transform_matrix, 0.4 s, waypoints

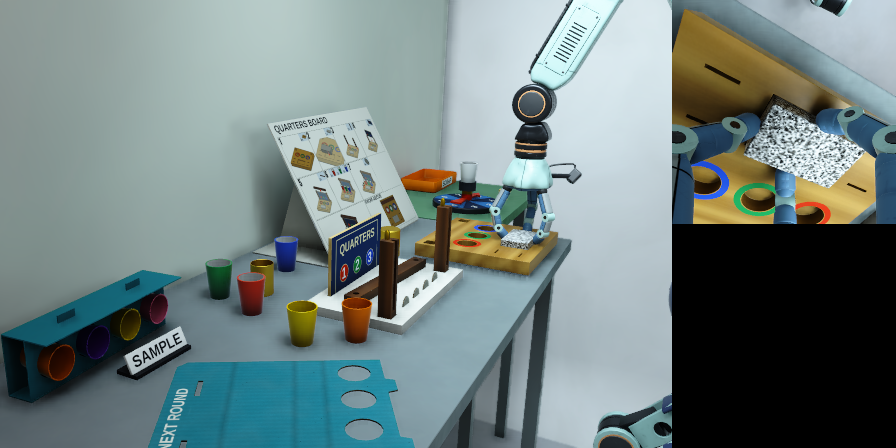R 323 24 44, -1 4 -100, 9 100 3, 51, tips 0 -29 145, 31 19 146, -31 19 146. Base. Camera 139 1308 398, 40 -88 -26, -91 -42 1
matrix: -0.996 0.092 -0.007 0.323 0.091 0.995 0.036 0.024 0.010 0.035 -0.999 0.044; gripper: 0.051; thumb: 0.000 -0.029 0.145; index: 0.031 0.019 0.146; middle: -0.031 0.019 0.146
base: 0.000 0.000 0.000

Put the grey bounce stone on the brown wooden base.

matrix: -0.996 0.092 -0.009 0.323 0.091 0.995 0.038 0.024 0.012 0.037 -0.999 0.043; gripper: 0.056; thumb: 0.000 -0.032 0.145; index: 0.034 0.020 0.146; middle: -0.034 0.020 0.146
